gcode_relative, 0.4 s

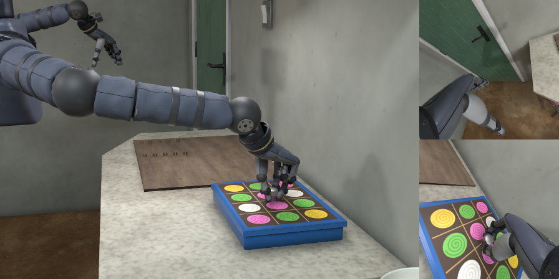R 603 -527 58, 4 -2 -100, 91 41 3, 11, tips 15 31 124, 24 59 126, 6 56 124, -10 43 56, -22 42 51. L 379 480 265, 0 0 -100, -88 -48 0, 96, tips 15 12 123, 21 -106 124, 4 -106 125, -13 -107 122, -28 -104 102. Base. Camera 148 -1454 436, 31 92 -24, 95 -32 0

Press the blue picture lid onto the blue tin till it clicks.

T1 G91 G1 X-0.5 Y-0.3 Z7.2 A0.0 B0.0 C0.0 S0.2
T1 M100 (thumb) 0.1 2.4 -0.3
T1 M100 (index) -0.1 -1.0 0.0
